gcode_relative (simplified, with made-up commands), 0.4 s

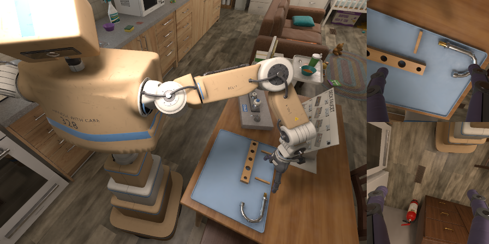R 295 -337 1163, 0 0 -100, 0 100 0, 126, tips 0 -74 146, 0 74 147. L 2 690 915, 1 1 -100, 99 12 1, 126, tips 0 75 146, 0 -74 147. Base. Camera 401 395 1663, -64 -14 -76, -19 98 -2

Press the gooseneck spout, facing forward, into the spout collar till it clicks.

T1 G91 G1 X-0.2 Y0.3 Z0.1
T2 G91 G1 X5.1 Y4.2 Z-3.9 A0.4 B1.1 C14.0 S114.4
T2 M100 (thumb) 0.0 -11.8 -0.4
T2 M100 (index) 0.0 11.9 -0.1
M100 (base) -0.3 0.3 0.0
